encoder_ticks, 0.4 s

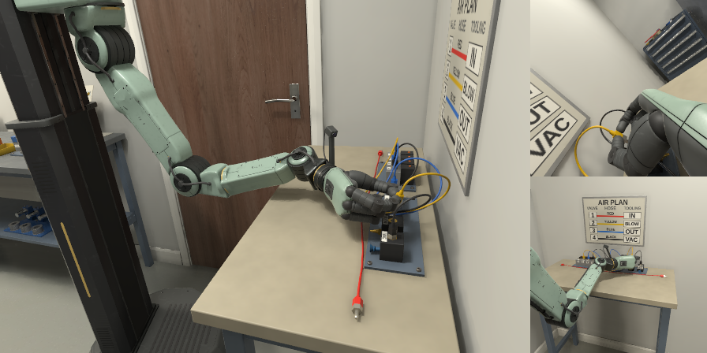R joints 17 23 82 -65 -46 146, 766 -346 93, 93 -34 -14, -34 -94 0, 0, tips 23 42 129, 24 67 131, 8 54 77, -13 52 68. Torso joints 573. Camera 574 -934 411, -10 91 -39, 99 7 -9
2236,2312,2986,1313,1528,3713,0,23,42,129,24,67,131,8,54,77,-13,52,68,573

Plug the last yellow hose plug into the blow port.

2237,2312,2975,1306,1531,3724,0,25,62,118,28,47,117,8,54,76,-13,52,67,573
